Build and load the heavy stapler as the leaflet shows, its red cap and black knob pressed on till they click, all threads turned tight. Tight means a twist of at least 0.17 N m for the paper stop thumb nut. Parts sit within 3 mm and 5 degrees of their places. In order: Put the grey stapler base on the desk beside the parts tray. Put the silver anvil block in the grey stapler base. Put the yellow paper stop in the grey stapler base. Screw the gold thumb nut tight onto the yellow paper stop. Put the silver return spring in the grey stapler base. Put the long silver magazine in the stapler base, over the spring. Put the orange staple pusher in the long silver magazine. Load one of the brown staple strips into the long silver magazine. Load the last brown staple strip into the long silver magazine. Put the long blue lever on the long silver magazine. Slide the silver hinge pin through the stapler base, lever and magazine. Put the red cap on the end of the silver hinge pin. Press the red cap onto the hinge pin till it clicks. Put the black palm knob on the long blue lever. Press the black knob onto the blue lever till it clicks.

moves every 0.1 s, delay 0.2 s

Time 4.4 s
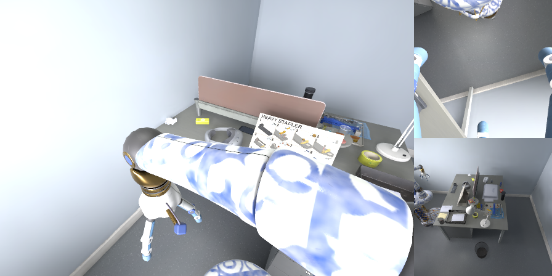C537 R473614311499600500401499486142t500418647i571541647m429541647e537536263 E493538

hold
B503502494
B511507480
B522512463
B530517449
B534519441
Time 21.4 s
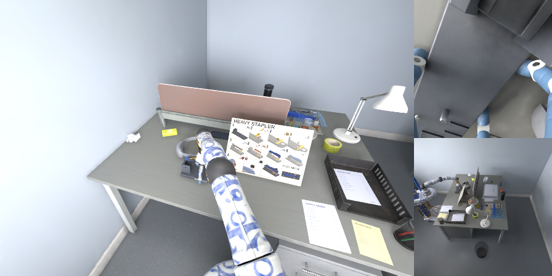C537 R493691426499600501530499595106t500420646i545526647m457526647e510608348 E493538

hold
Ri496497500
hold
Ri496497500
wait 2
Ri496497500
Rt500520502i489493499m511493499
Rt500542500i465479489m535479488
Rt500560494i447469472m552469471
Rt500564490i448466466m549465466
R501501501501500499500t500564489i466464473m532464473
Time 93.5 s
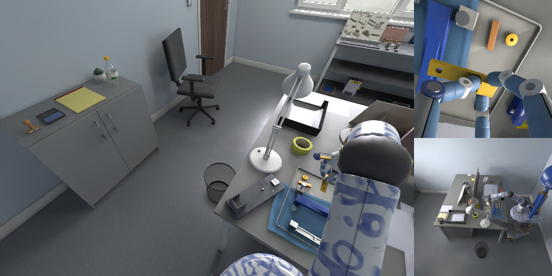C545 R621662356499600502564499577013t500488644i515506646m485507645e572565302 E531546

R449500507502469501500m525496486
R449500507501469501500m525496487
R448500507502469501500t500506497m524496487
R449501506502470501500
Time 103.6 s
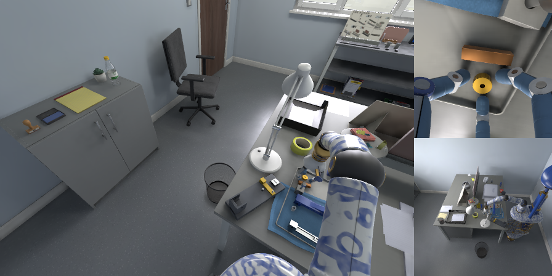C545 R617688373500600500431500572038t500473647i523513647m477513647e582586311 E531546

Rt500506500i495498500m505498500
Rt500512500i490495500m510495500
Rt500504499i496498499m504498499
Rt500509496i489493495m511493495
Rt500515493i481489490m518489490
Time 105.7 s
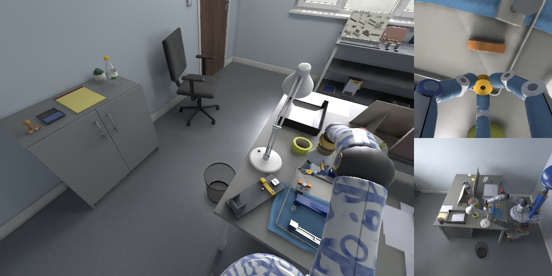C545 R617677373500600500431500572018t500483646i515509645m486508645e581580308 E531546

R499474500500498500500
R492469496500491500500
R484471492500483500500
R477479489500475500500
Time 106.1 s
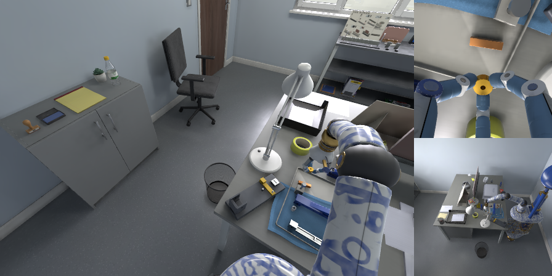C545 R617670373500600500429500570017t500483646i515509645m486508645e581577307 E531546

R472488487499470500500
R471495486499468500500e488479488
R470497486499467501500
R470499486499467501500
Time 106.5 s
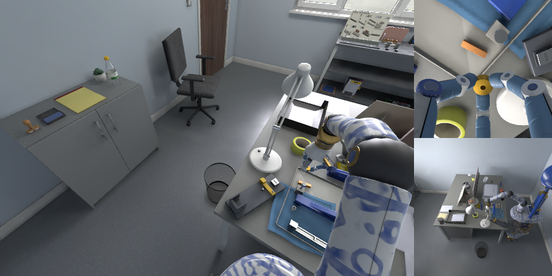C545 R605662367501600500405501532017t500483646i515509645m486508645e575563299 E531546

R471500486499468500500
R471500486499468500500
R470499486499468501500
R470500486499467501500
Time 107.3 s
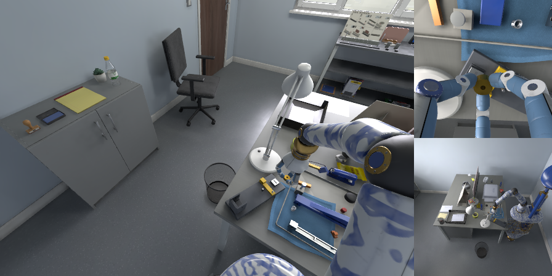C545 R580662355501600500418501443017t500483646i515508645m486508645e570553290 E531546

R483523492499481501500
R491526496499490501500
R497523498
R500513500
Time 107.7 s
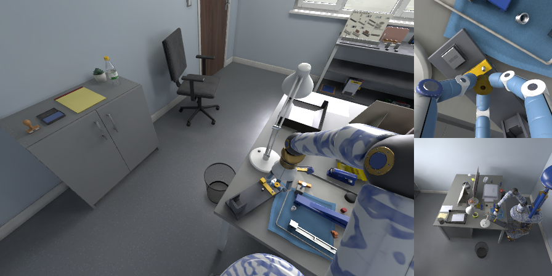C545 R571672350501600500443500418017t500483646i515508645m486508645e570554291 E531546

R500504500
hold
hold
hold
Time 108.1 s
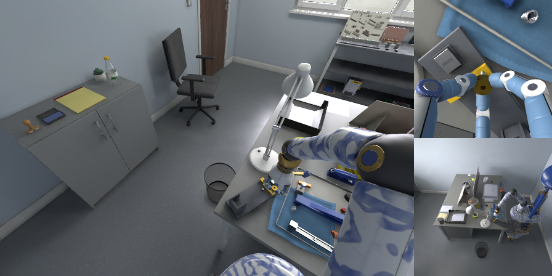C545 R571675350501600500443500418017t500483646i515509645m486508645e570555293 E531546

hold
hold
R501499500
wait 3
R500505500
R500510500500499500500
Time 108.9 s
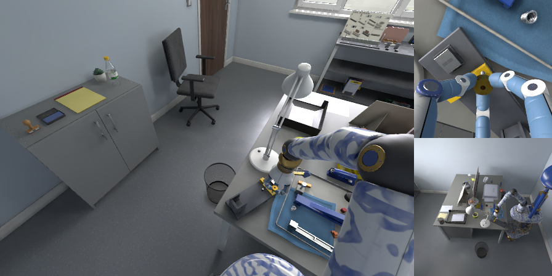C545 R571675350501600500443500418017t500483646i515508645m486508645e570555292 E531546

R500507500
R500502500
hold
hold
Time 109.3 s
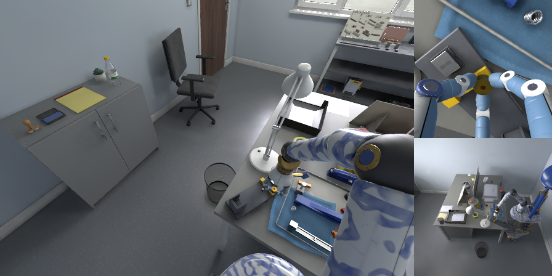C545 R571678350501600500444500417017t500483646i515508645m486508645e571557294 E531546

R500501500500500501500e498500501
hold
R500502500
R500504500
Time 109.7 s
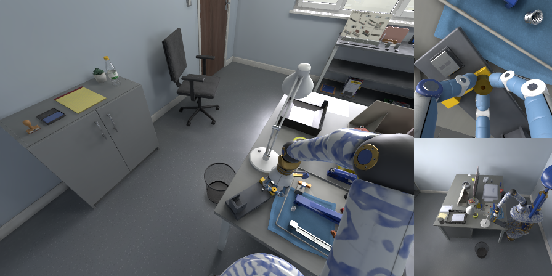C545 R571678350500600500444500417017t500483646i515508645m486508645e571557294 E531546

R500504500
R500503500
R500503500
R500503500
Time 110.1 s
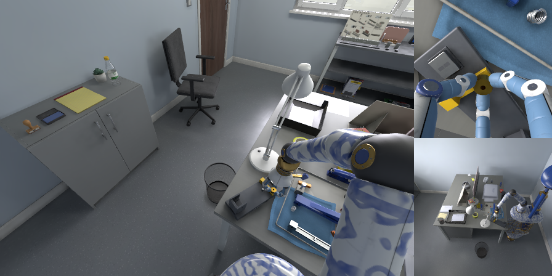C545 R571680351500600500444500417017t500483646i515508645m486508645e571558295 E531546

hold
R500501500
hold
hold
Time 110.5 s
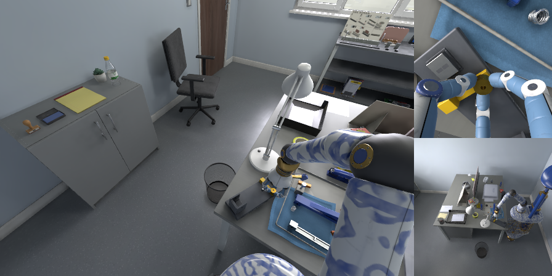C545 R571681351500600500444500417017t500483646i515508646m486508645e571558296 E531546

R500500500500524500500
R500500500500548499500t500515493i481489489m517490490
R500500500500556499500
R499500499501557500500
R499500499501558499500t500514493i481490489m516490490
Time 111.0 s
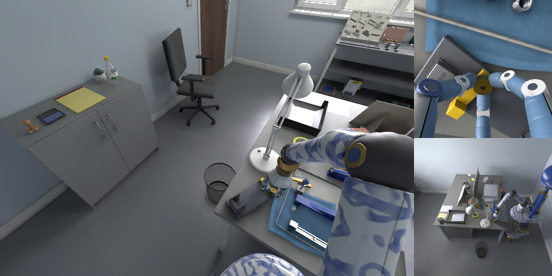C545 R571681351500600500419500442017t500483646i515508646m486509645e568558296 E531546

R499500500500557499500
R499500500500557500500e479501505
R499499500500557500500i482491490m516491491
R499499500500557500500
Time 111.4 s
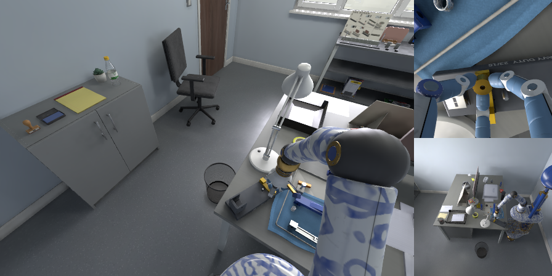C545 R571681350500600500403500523018t500483646i515508645m486508645e560557298 E531546

R499500500500557500500
R499499500500557499500
R499499500500557499500
R499499500501557499500
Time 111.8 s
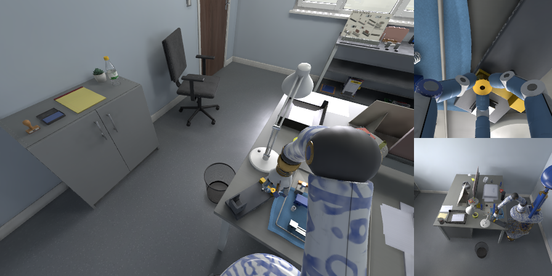C545 R571681351499600500464500593018t500483646i514509645m485508646e550558300 E531546

R499499501501557500500i484490490m517491490e479505505
R499499501500557500500
R499499501500557500500
R499499501501557499500
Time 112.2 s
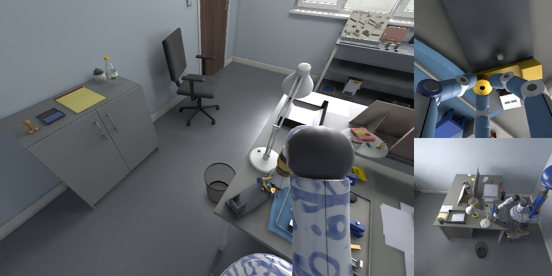C545 R571681351500600500547500588018t500483646i514509645m485508646e542561302 E531546

R499499501501557499500
R499498501500557500500
R499498501500557500500
R499498502501557499500e479512504
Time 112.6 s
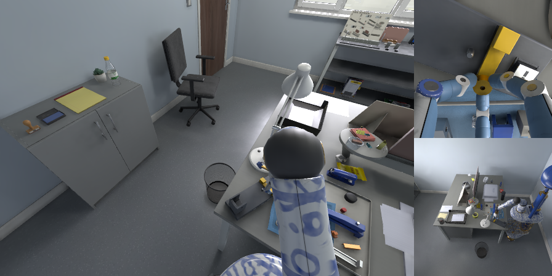C545 R571682351500600500595500531018t500483646i514509645m485508646e536563303 E531546

R500498501501557499500
R500498501501557499500
R500498500500557500500
R500498500500557500500
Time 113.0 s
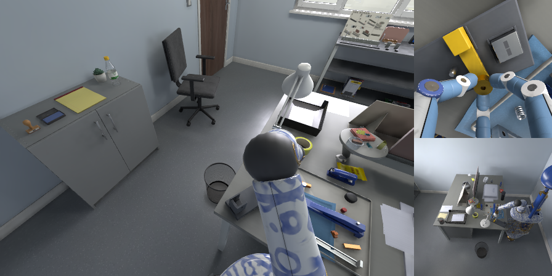C545 R571681351500600500586500449018t500484646i514509646m485509646e528567304 E531546

R500498500500558499500e482515504
R500498500501557499500
R500498500501553499500
R500498500500534500500
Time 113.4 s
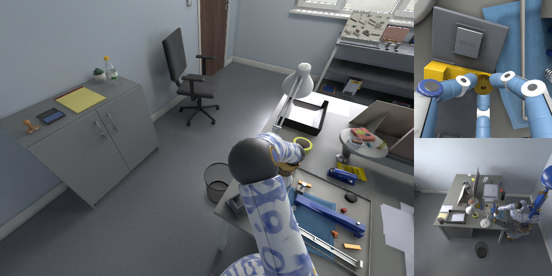C545 R571682350500600500517500401018t500484646i514509646m485509646e521573306 E531546

hold
hold
hold
Rt500506497i491494495m508494495
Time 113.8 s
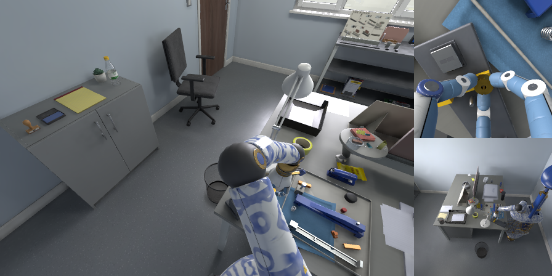C545 R571682351500600500466500406018t500484646i515509646m486509646e517576307 E531546

Rt500501500i499500500m501500500
Rt500499500i501500500m499500500
R501498500500500500500t500498500i501501500m499501500
Rt500498499i501501499m498501499
Rt500497499i502501499m498501499
Rt500496500i503501500m497502500
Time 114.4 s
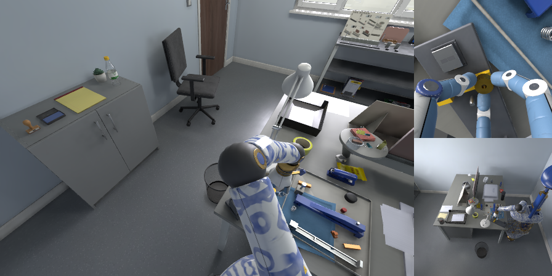C545 R571681351500600500466500406022t500482646i517510647m484511646e517576307 E531546

hold
Rm497501501
Rt500498501
R500499500500488500500i501501500e500499499
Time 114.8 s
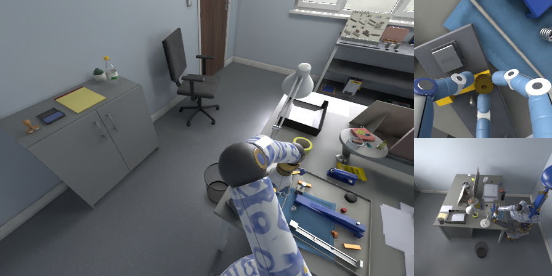C545 R571681351500600500466500406029t500478646i520511646m481512646e517576307 E531546

R500498499500466500500m499500500
R500497499499451500500t500499500m499500500
R500496500499446500500m499500500
R500496500500445501500e514485495
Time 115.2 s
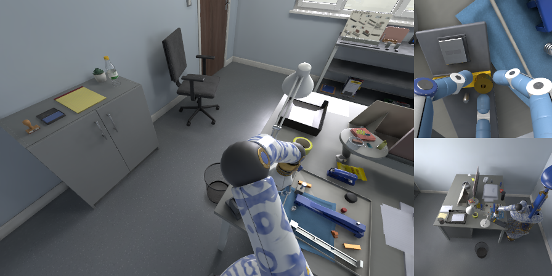C545 R571681350500600500498500400031t500476647i521512646m480512646e518574306 E531546

R500496500500445501500
R500497500500446500500
R500498500500445500500
R500499499499446501500
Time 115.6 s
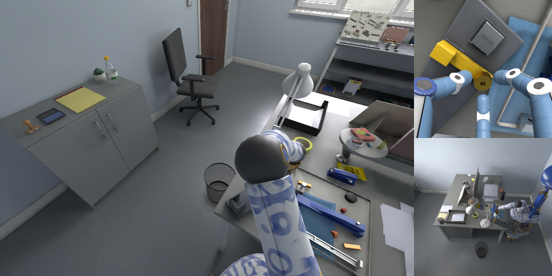C545 R571679351500600500573500431032t500476646i521512646m479512646e525568304 E531546

R500500499499446501500e516491497
R500500500500446500500
R500500500500445500500
R501500500499446501500
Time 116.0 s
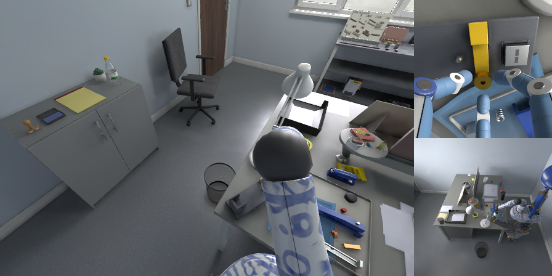C545 R571679350500600500600500506032t500476646i521512646m479512646e532563302 E531546

R501500500499446501500
R500500500500445501500e515494496
R499500500500446501500
R500500500500446500500
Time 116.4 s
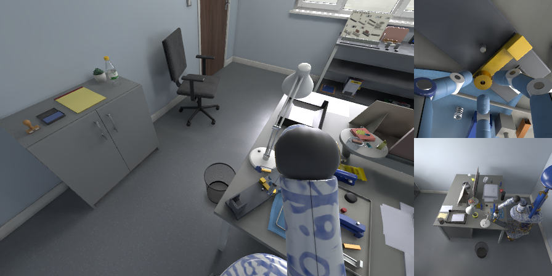C545 R571679351500600500563500577032t500476646i521512646m479512646e540560301 E531546

R501499500500445500500
R500500499499446500500
R499500499499446501500
R500500500499445501500
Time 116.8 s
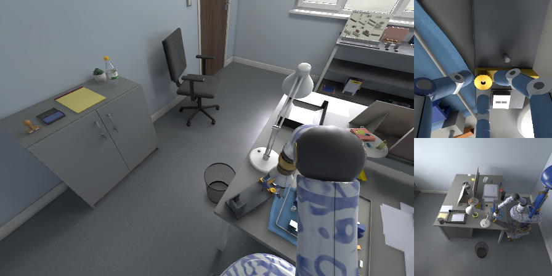C545 R571679351500600500486500599032t500476646i521512646m479512646e547557299 E531546

R500500500500445501500
R500500500500446501500e514499497
R500500500500446500500
R500500500500445500500
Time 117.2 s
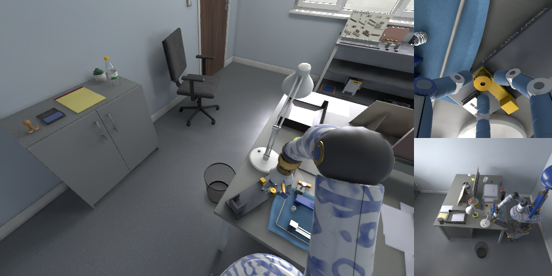C545 R571679351499600500418500557032t500476646i521512646m479512646e555556298 E531546

R500500500499445501500
R500500500499446501500
R500500500500446501500
R500500499500446501500
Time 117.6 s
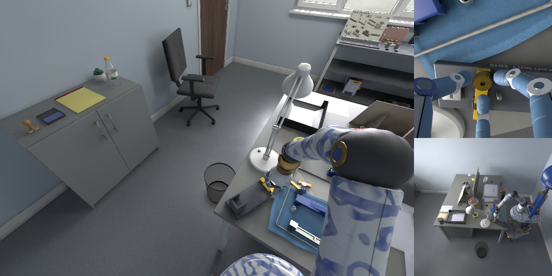C545 R571679351500600499402499479032t500476646i521512646m479512646e562556296 E531546

R500500499500446500500
R500500500500458500500e510501498
R500500500500480500500
hold
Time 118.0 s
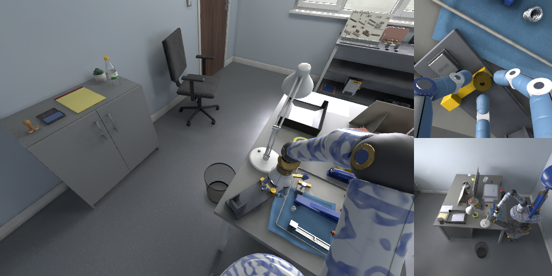C545 R571679351500600500452500412032t500476646i521512646m479512646e571557295 E531546

hold
hold
R499505501
R499509501t500502500i498499500m502498500
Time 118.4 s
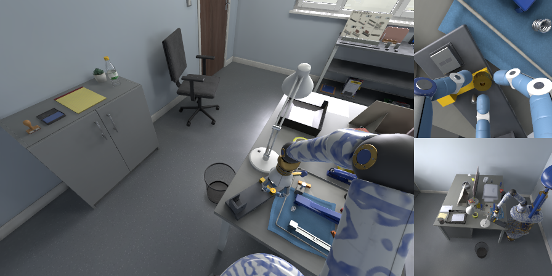C545 R571679351500600500455500410032t500476646i521512646m479512646e571557295 E531546

R499507501t500508500i493496500m507496500
Rt500501499i498499499m502499499
R500500500t500506498i492495497m508495497
Rt500510496i486492493m513492493
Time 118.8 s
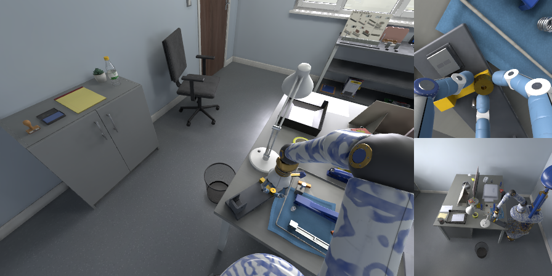C545 R571682351500600500455500411025t500480646i518511647m482510647e571559296 E531546

Rt500511496i486492493
Rt500508497i488493494m509495495
hold
R500500500500504500500
R500499500500523500500
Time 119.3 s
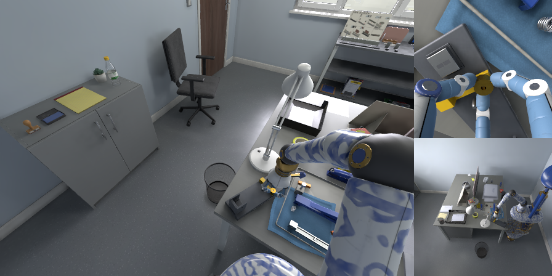C545 R571682351500600500455500411019t500483645i516510646m486508645e571559296 E531546

R500499500500544500500
R500499500501554500500t500508496i488492493m510494495
R500499500501556499500t500510495i486492492m511493494e480498504
R500499500500556499500t500511495i484491491m513492493
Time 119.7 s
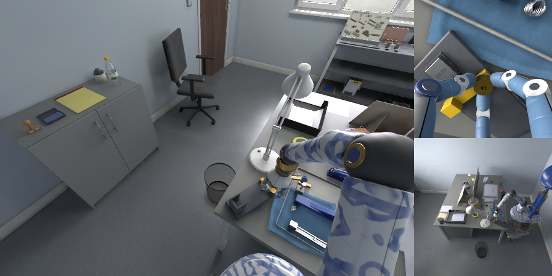C545 R571682351500600500428500431019t500482645i516510646m486508645e568558297 E531546

R500499500500556500500t500512494i483491491m514492492
R500499499500556500500
R499498499500556499500i484490491
R499498500500556499500e478501504
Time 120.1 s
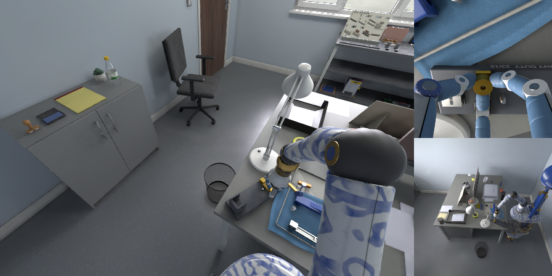C545 R571682351500600500400500508018t500482645i516509645m486508645e561558298 E531546

R499498500500556500500
R499498500501556500500
R499498499500556499500
R499498499500556499500
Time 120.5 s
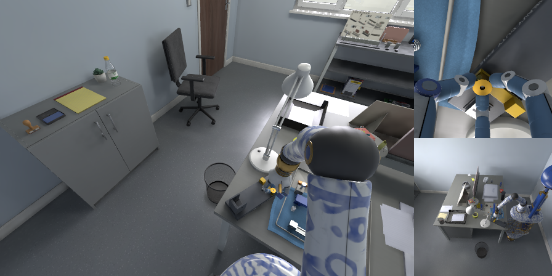C545 R571682351500600500440500580018t500482645i515509645m486507645e553558300 E531546

R499498500500556500500e479504504
R499498500501556500500i486491492
R498498500501556499500
R498497500500556499500
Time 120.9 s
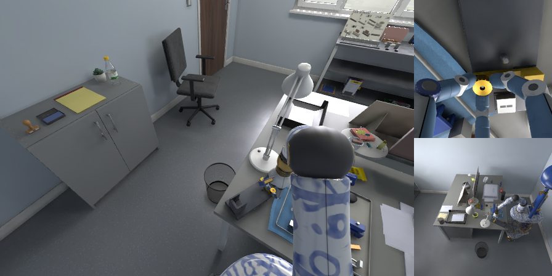C545 R571682351499600500531501595018t500482645i515509645m485507645e542561302 E531546

R498498501500555500500m516493491
R499497501501556500500
R499497501501556499500
R499497500500556499500e479510503
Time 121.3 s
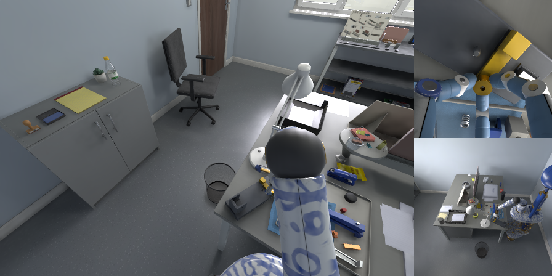C545 R571682351500600500587500550018t500483645i514509645m485508645e537563303 E531546

R499497500500556500500i486489491
R499497500501556500500
R499497500501556499500e481512503
R500497500500556499500
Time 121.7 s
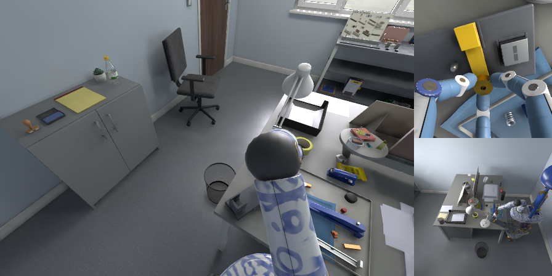C545 R571682351500600499595500468018t500483645i515509646m486508645e529567305 E531546

R500497500500556500500
R500496500501556500500
R500496500501556499500e483514502
R500497500500556499500
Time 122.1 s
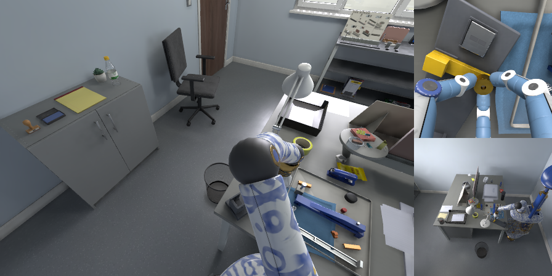C545 R571682351499600500539500408018t500483645i516509646m486509645e522572306 E531546

R500496500500552500500i484491490
R500496500500533500500
R500497499500512500500
hold
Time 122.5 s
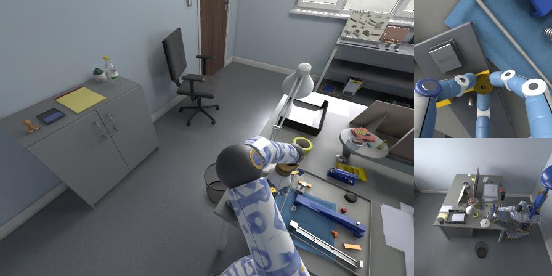C545 R571682351499600500459500409018t500483645i516509646m487509645e516578307 E531546

hold
Rt500506497i491495496m507496496
Rt500501500i500500501m501500500
Rt500499500i501500500m499501500
Rt500499500i501501500m499501500
